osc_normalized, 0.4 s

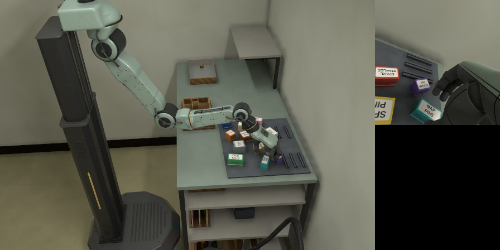R 734 -163 81, 0 0 -100, 90 -43 -1, 51, tips 19 21 149, 31 91 149, 8 91 150, -14 48 80. Base. Camera 359 -1313 1178, 1 79 -61, 100 -5 -5

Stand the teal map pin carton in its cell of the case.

[0.006, -0.002, -0.143, -0.004, -0.007, 0.000, 0.30, -0.001, 0.039, 0.000, 0.000, -0.022, 0.000, 0.000, -0.020, 0.000, 0.000, 0.000, 0.000, 0.000, 0.000, 0.000]
